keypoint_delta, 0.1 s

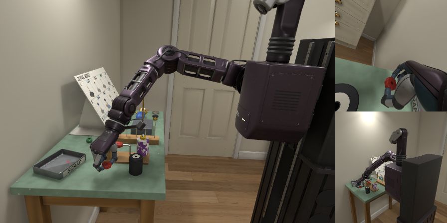R -167 366 532, 1 100 -1, -51 0 -86, 13, tips 16 21 91, 16 56 92, 6 38 53, -9 36 47, -18 36 43. Base. Camera 400, 2 30 95, 100 -7 0

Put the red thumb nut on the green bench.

R497521494493500488502500512t500508497i501488495m500500500r500500500l500500500
